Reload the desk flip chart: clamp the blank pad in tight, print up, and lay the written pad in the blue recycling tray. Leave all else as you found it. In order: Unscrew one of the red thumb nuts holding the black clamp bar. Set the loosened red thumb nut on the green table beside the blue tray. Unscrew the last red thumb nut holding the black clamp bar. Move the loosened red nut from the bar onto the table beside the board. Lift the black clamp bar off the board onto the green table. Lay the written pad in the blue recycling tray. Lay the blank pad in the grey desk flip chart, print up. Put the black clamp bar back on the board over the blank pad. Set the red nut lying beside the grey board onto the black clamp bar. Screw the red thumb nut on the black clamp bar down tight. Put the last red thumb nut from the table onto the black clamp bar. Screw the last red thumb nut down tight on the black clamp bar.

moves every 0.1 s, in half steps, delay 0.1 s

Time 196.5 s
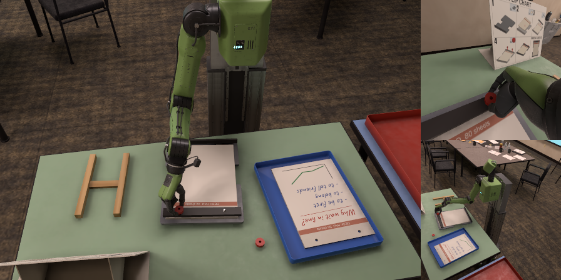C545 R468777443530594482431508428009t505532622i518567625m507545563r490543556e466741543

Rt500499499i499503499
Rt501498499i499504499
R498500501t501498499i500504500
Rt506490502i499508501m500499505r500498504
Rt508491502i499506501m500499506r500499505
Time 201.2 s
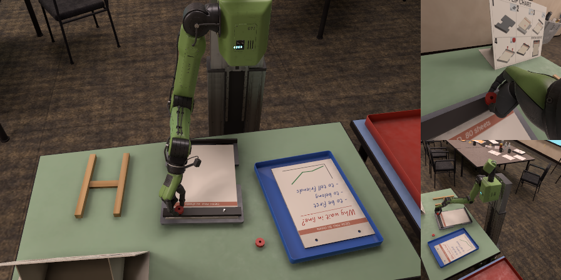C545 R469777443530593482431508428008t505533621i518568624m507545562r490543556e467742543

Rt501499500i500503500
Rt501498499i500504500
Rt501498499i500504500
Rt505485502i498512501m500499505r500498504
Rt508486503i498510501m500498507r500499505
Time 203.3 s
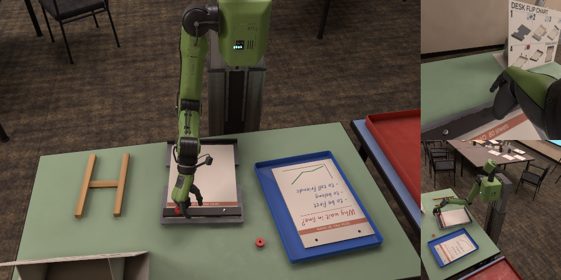C545 R485770435534593489444511418029t515516625i515577625m506543574r490540566e479740532

R564510472501452519500
R565508474499450520500
R567504474499450520500
R568502475497450519500
R568498475495450519500
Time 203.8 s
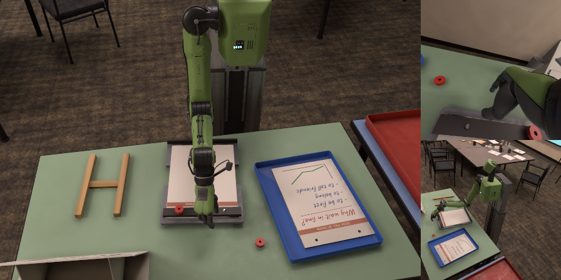C545 R500772429521598502481506402029t515516625i515577625m506543574r490540566e488736525

R567496478495450519500
R567494480492452518500
R570494481492452518500
R568492482492452518500
R564496481491458516500
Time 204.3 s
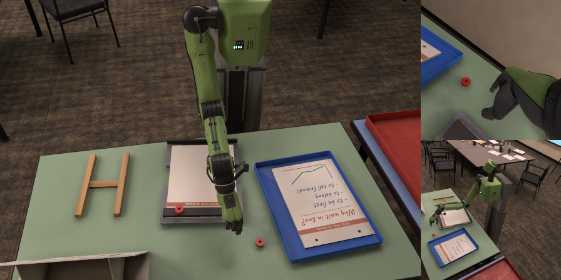C545 R518772423502600502527501404029t515516625i515577625m506543574r490540566e499730517

R559506481492468512500
R551518482496478506500
R544528485499488503500
R539532489500494500500
R533530491499496498500
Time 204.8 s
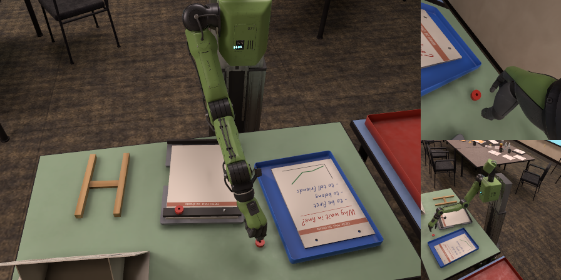C545 R532775417492600496552501415029t515516625i515577625m506543574r490540566e506722510

R524522495498496501500
R516514498
R509508501
hold
R503500501500500500500
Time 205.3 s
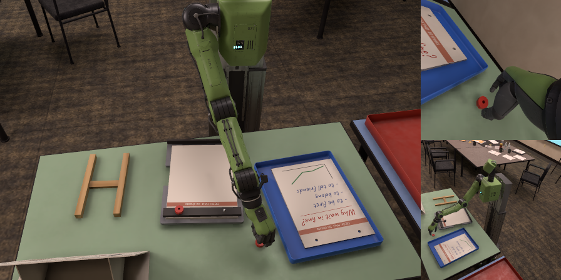C545 R538780416493600495555500416029t515516625i515577625m506543574r490540566e508718506

hold
R500500500
R500510500
R500520500500502500500
R499526498
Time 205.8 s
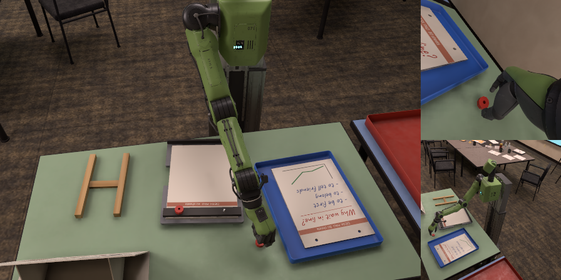C545 R538781416493600495555500416029t515516625i515577625m506543574r490540566e508718506

R501526497500502500500
R500522500500502500500
R500516500
R500508500
hold
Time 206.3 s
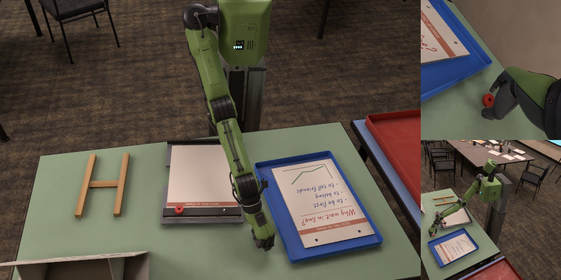C545 R538787416493600496553500415029t515516625i515577625m506543574r490540566e507716503

hold
Rt500507500i500496500
hold
Rt500506500i500496500
Rt500505500i500496500
Rt500505500i500496500
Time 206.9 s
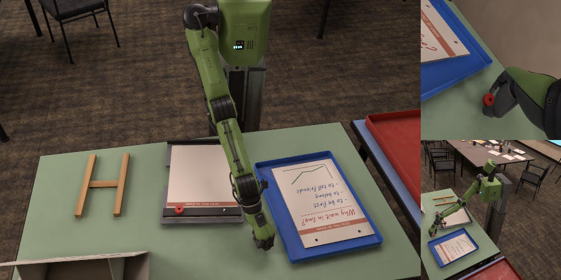C545 R538788416492600495553500415020t515523625i516573625m506543574r490540566e507715503

Rt500505500i500496500
Rt500505500i500496500
Rt500503499i500498500
Rt501509497i501492498m500500498r500500498
Rt501515495i501486496m500500497r500500497
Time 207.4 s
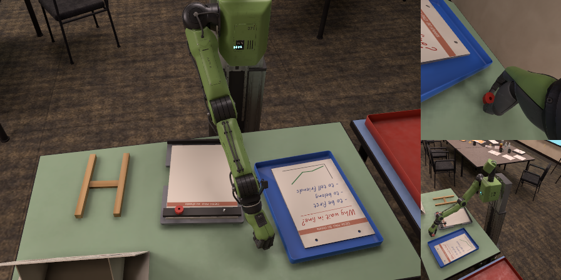C545 R538788416492600495553500415014t515527625i515570626m506543574r490540566e507715503

Rt501516495i502484495m500500497r500500497
Rt501516495i502484495m500500497r500500497
Ri502484496m500500497r500500497
Rm500500497r500500497
Rm500500497r500500497
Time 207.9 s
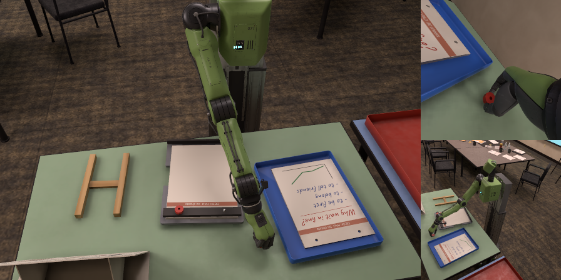C545 R538788416492600495553500415012t515529624i515568625m507544569r490541561e507715503

R500496500
R500490500m500500497r500501498
R498480501
R496468501500498500500
R493460503m500501498r500501498
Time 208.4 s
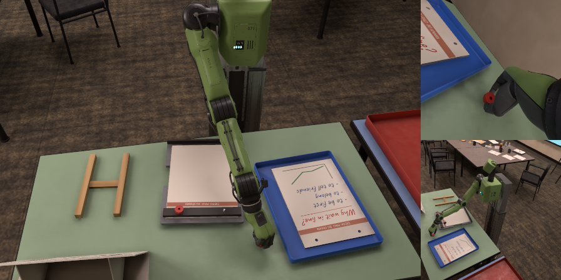C545 R538786416493600496553500415012t515529624i515569625m507544565r490541558e507717504

R490456506502500499500
R484452508504500500500
R482452514
R475458518503502501500
R469466525503504501500
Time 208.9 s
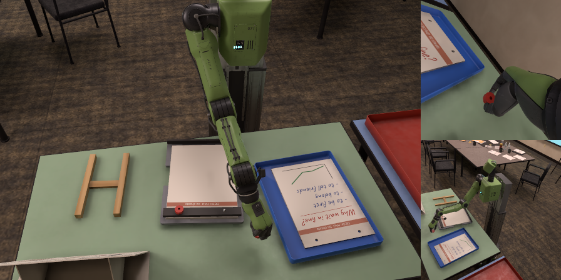C545 R534772419493600497554502416012t515529624i515569625m507545563r490542556e507723511

R462478530502506499500
R456494535500510500500
R449504540500512500500
R447504545498512501500
R446504549498512501500
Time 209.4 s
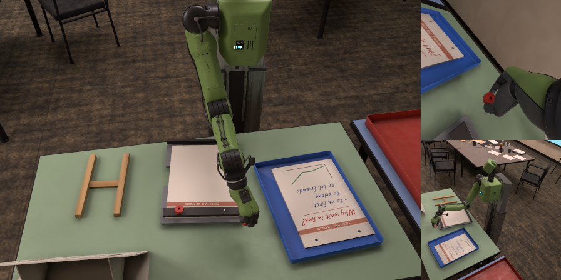C545 R524769427493600498548502412012t515529624i515569625m507545563r490542556e504730519

R450504552498512501500
R453508549498512501500
R457514543498510501500
R468518532501508502500
R479516519500506500500
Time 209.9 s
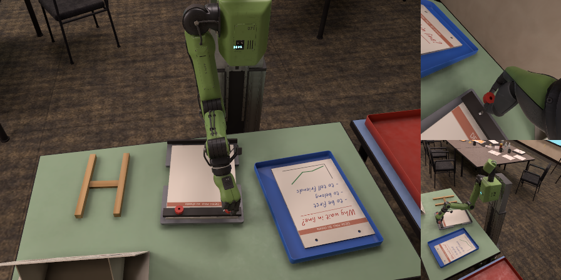C545 R511771440492600496538499407012t515529624i515569625m507545563r490542556e498739534

R488510509500504500500
R495506504
hold
hold
hold
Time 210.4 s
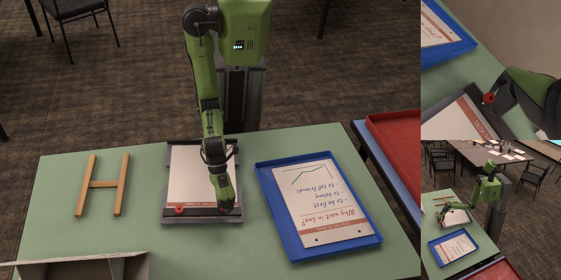C545 R508773443492600497535500406012t515529624i515569625m507545563r490542556e496741537

R498504501497502499500
R497508503495504498500
R499510503
R501510502497502499500
R501510502
R501508502
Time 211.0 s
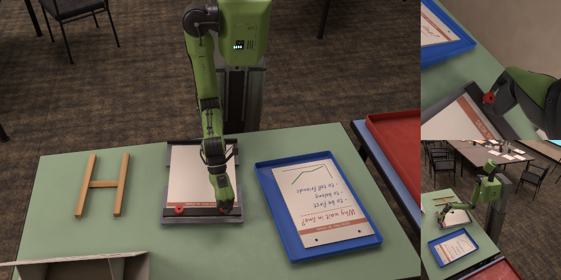C545 R508775443493600494533497406012t515529624i515569625m507545563r490542556e496741539

R500504500
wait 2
Rt501507498i501491498
Rt499500500i500500501
Rt500499500i500502500
Rt500498500i500503500
Rt500497500i500503499
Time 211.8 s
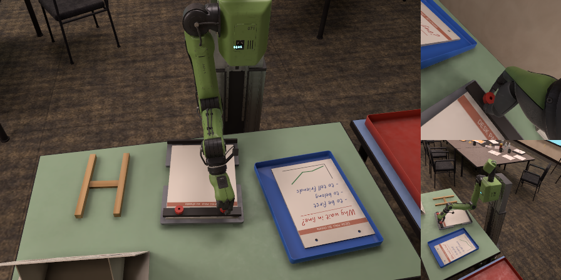C545 R508776444493600494533496406015t515528624i515570626m507545563r490542556e496742540

Rt500490500i500507500m500499503r500499503
Rt500488500i500508500m500500506r500499505
Rt500490500m500500506r500499506
Rm500500506r500499506
Rm500499505r500499505
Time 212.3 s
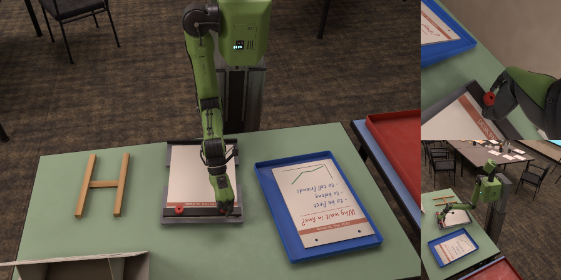C545 R508776444493600494533497406031t515516624i515579625m507544568r490541560e496742540

hold
Rm500500502r500500502
hold
hold
R499500498514488507500t500494500i500506500
R499498498527476515500
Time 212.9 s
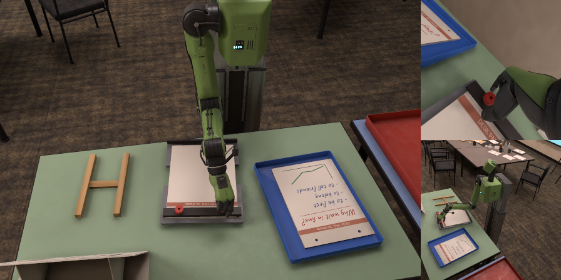C545 R508776444492600495534498406033t515514624i515580625m507544574r490540566e496742540

R499492496534472517500
R496486501534472515500i500501500m500500501
R489488515521482511500
R482496526
R477500518500502504500
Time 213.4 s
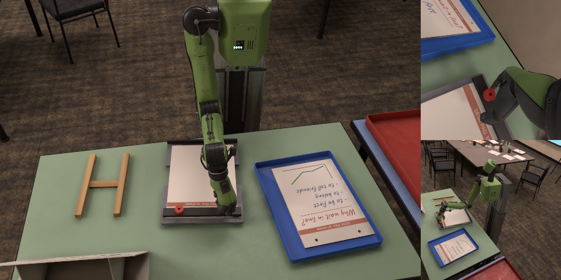C545 R505774446478596517551526418042t515508624i515586625m507544574r490540566e496736526

R472500505500502504500
R470502505500502504500i500492501
R473502513501502504500i500491501
R484502524i501490501
R494500528i502491500
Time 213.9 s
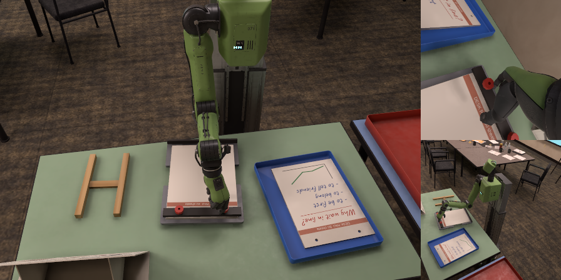C545 R499774449475595516549527417043t515508624i514589625m507544575r490540566e492738529

R505502530
R516504530501498497500i503494500
R528504521500498496500i503499501
R532504511502498495500i503503501
R531504496502498495500i502506501
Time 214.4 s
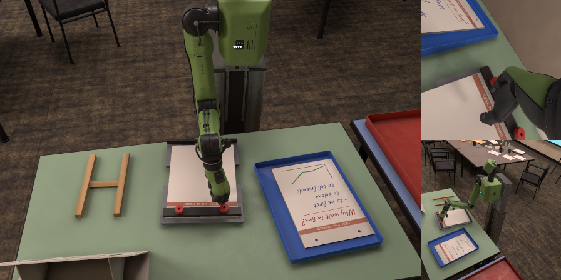C545 R502774455478596516549525417037t515508624i515577625m507544575r490540566e494740535

R525504486500498496500i501508500
R517504478i500510500
R508502471i499511500
R496502467501500502500i499511499
R482500466500502504500i497513499
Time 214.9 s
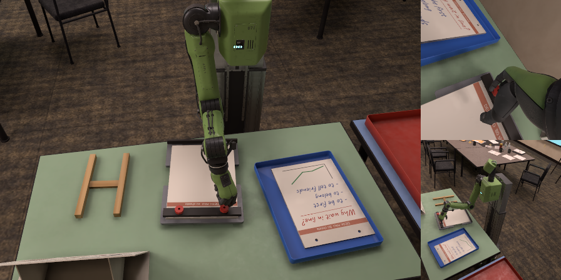C545 R507774452479596517552526418038t515508624i519578626m507544575r490540566e497739532

R469500471498504505500i495514499
R459502478496506506500i493509499
R461504498498504505500i495499500
R470500512500504504500i497495500
R485498521499502503500i500493501
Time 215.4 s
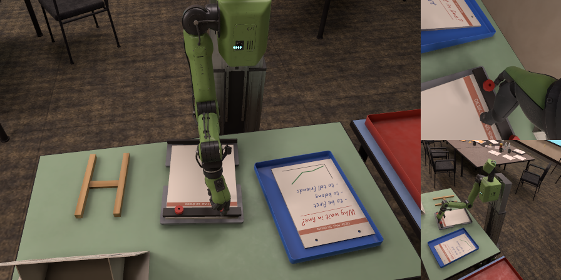C545 R500774448476596517549527417046t515508624i513595624m507544575r490540566e493738528

R495500526i501491501
R505502528501500497500i503490501
R515502526501498497500
R526502522502496495500i503495501
R533504513502496495500i503500501
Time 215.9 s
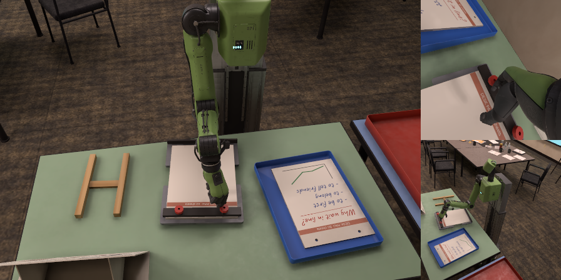C545 R500774454477596516549526417040t515508624i513581625m507544575r490540566e493740534

R533504498500496496500i503503500
R526504485500498496500i502506500
R516500476i501507500
R508500471i500509500
R496500467501500502500i499509499
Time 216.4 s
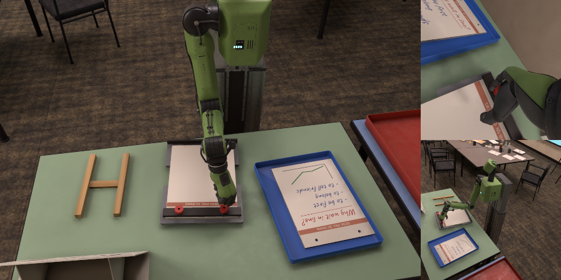C545 R507775453480596517551525418039t515508624i518580626m507544575r490540566e497739533

R483500468500502504500i499510499
R470500473498504505500i496511499
R460502481498504505500
R463502499498504505500i495497500
R471498514i496493501
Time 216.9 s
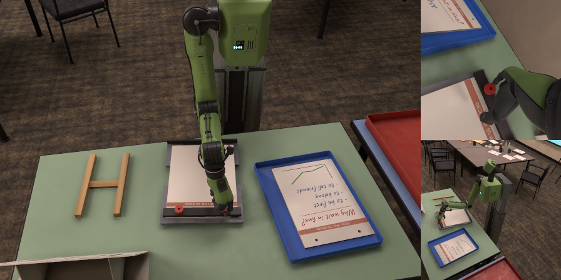C545 R502775447476596517550527417047t515508624i517595624m507544575r490540566e494737528

R483500522499502503500i497491501
R493500526i499491501
R503502529502500499500i501490501
R515502528503498497500i502489501
R529502525502496495500i503492501
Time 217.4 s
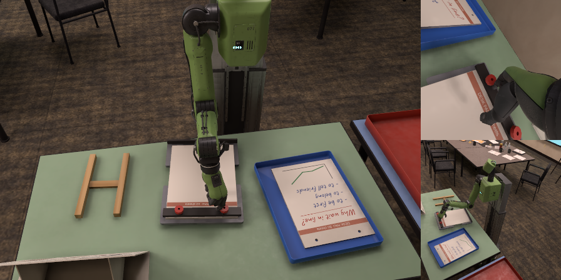C545 R498774452476596516547526416042t515508624i512585625m507544575r490540566e492740533

R537504513502494495500
R535504497502494495500i502503500
R526504485i501506500
R515504477i501508500
R508502471i500511500
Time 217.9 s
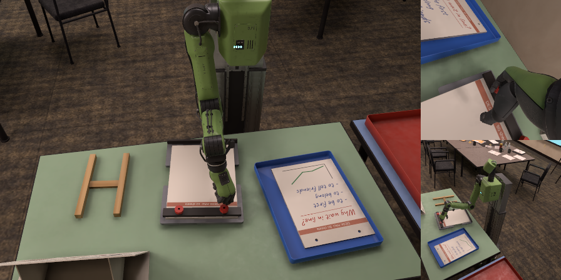C545 R506775454479596516551525418037t515508624i516576625m507544575r490540566e496740534

R496502467i499513500
R487500467499502503500i498514500
R483500472i496516499
R481500479496504501500i494517499
Ri494507498
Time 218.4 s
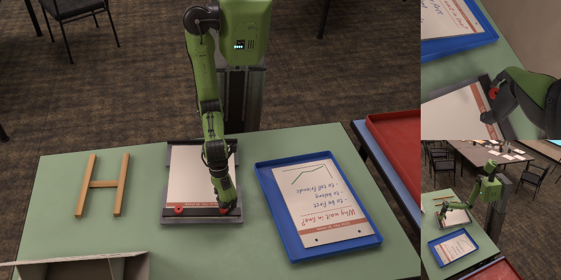C545 R506775449478596517551526418044t515508624i518591625m507544575r490540566e496737529

Ri496500499
R500498500i498497500
Ri499495501
R492500497501500502500i500493501
R478500494500502504500i501492501
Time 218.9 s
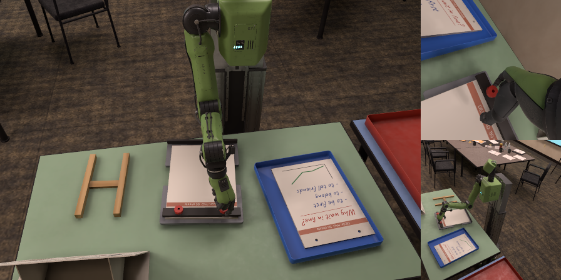C545 R505775448478596517550526417046t515508624i513594624m507544575r490540566e495737529

R471500497500502504500i501491501
R471498507500502504500i502490501
R477498518i502490501
R489500526501500502500i502492501
R501502530
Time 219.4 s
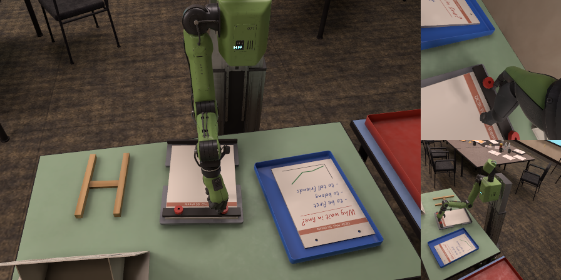C545 R498774449475595516548527416042t515508624i514586625m507544575r490540566e492738529

R512502530501498497500
R524504527500498496500i503497500
R530504516502496495500i503502500
R532504505502496495500i503505500
R529504491i502507500
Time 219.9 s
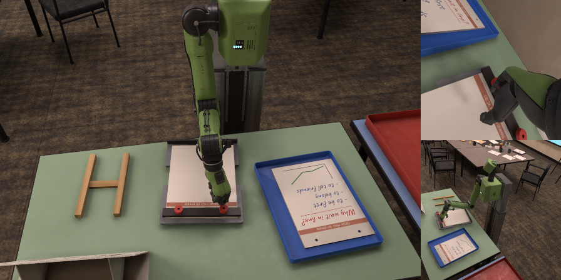C545 R502774455478596516550525417037t515508624i515577625m507544575r490540566e494740535

R522504480501498497500i501509500
R513502473i500511500
R503502469i499513499
R489500468499502503500i499512499
R477498468498504505500i496513499
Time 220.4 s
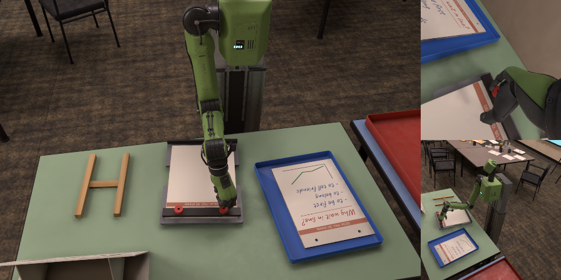C545 R507775451479596517552526418039t515508624i520581625m507544575r490540566e496738531

R464500475498504505500i494509499
R462502491500504504500i494500500
R468500506500504504500i496495501
R481498516i498494501
R490500523499500503500i500494501
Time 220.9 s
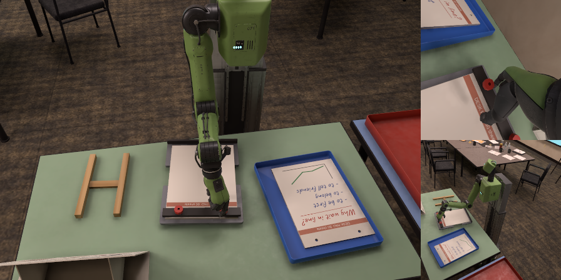C545 R499775448476595517548527417045t515508624i513593625m507544575r490540566e492738528

R498502527500498500500i501493501
R509502529501498497500i503492501
R522504528503498497500i503491501
R535504523502496495500i504494500
R540504508502494495500
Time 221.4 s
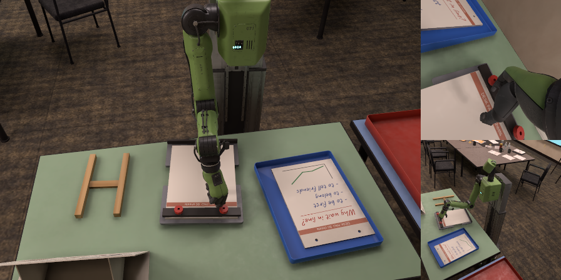C545 R500775454477596516548526416039t515508624i513580625m507544575r490540566e492740534

R535504491502494495500i503505500
R522504479i501508500
R511502474i500510500
R501502470i499511500
R491500465499502503500i499512500
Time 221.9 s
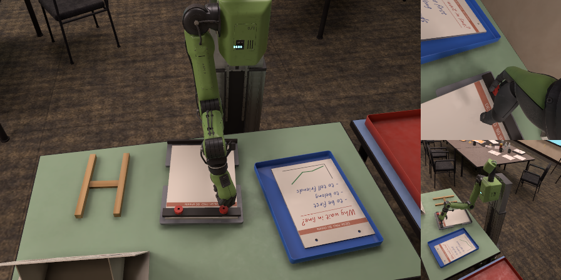C545 R506775452479596517552526418038t515508624i518578625m507544575r490540566e496739533

R488500464i497513500
R492500462496500501500i494514499
R498506473493490503500t500507500i495502499
R507508484481474507500
R514508497473462513500
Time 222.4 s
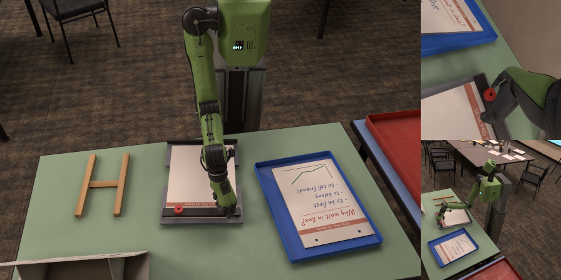C545 R506776444476596511556524420041t514511624i515591625m507544575r490540566e496737527

R513506499470458516500t500499501i500497501
R506506500472462515500t501503500i501492501m500500499r500500499
R503504501475470514500t500501500i500495500r499500500
R503502501483480511500t500502500i500490500r500500501
R503500501491490506500t500501500i500495500r500500501
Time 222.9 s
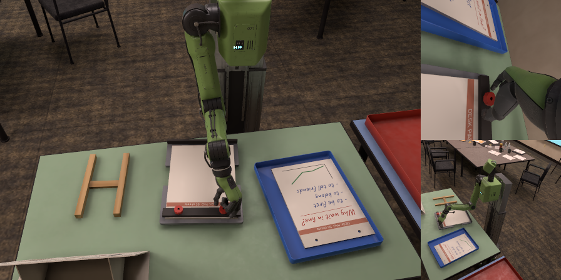C545 R507777443464590476578515439033t515515624i515582625m507544574r490540566e499740538

Ri500495500m500500501
Rt501505500i501495500m499500500r500500499
Rt500501500i500498500
Rt500499500
R500498500498500501500
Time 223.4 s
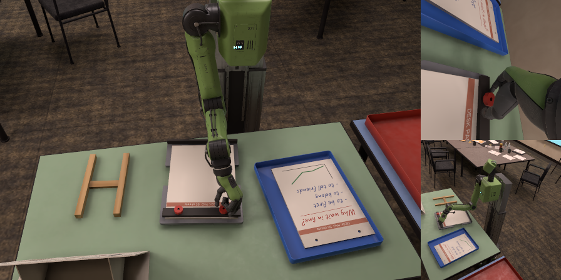C545 R508777443464590475578515440027t515518624i515576625m506544574r490540566e500740538

Rt500504500i500495500
R500500500498500501500
Rt500505500i500495500m501500501
Rt500504500i500495500
Rt500504500i500495500
Rt500504500i500495500
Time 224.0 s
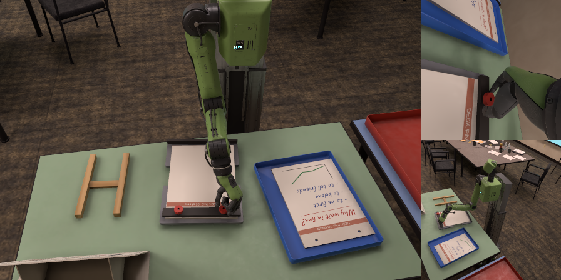C545 R508777443463589474578514440020t515522624i515571626m506543574r490540566e500741539

Rt500504500i500500499
Rt500501500i500497499
Rt502521494i503477493m500500498r500500499
Rt504540483i507458481m500500497r500500497
Rt506545476i509454474m500500497
Rt506549472i510453470m500500497r500500497
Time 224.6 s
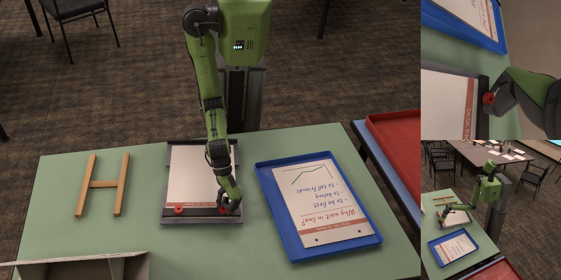C545 R508777443464589474578514439013t516527624i515566625m507543572r490540564e500741539

R499500503501504497500t507550470i511451468m500500497r500500497
R500498500501512491500m500500497
R501498497502524484500t506547472m500500497r500501497
R500498496504534477500
R498496494507540474500t508546472i511449468m500500497r500501497
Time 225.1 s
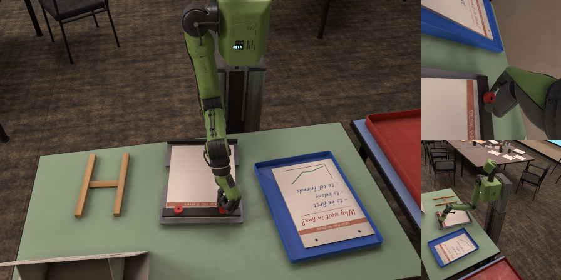C545 R507777443468592479571509430011t513530623i515568624m507544567r490541559e499741539

R498496494509542473500
R497496493509542473500m500500497r500501498
R497496493508544471500
R495496493506544472500t514545473m500501498r500501499
R495496493506542472500
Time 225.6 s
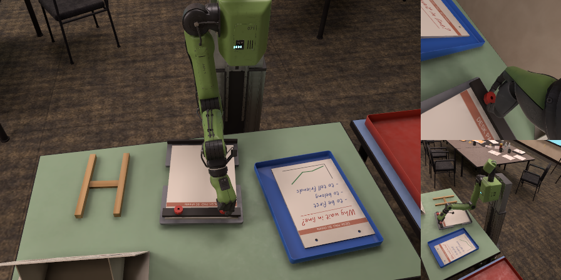C545 R507777443488599496540501408009t508532622i516568624m507544564r490542556e496741538

R495498493506542472500
R495498493504544473500
R496498495502544471500t516544473i510449468
R496498495502544471500
R497500497499542470500
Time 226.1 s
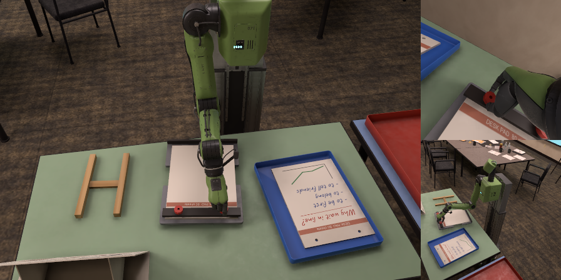C545 R507777443513599501501500400010t512532622i516569624m507545563r490543556e494742539

R497500497497542471500
R497498497498538473500
R499498496498530477500
R499498496497518486500
R500496496498508494500
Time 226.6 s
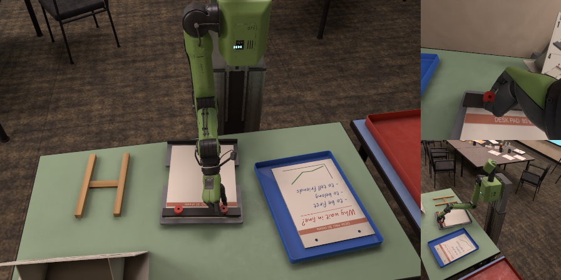C545 R507777444535593492470503405011t517531623i515569624m507545563r490543556e492743543

hold
hold
Rt503525490i505471490
R500496496t500501500i500500501
Rt500499500i500502500
Rt501499499i500504499
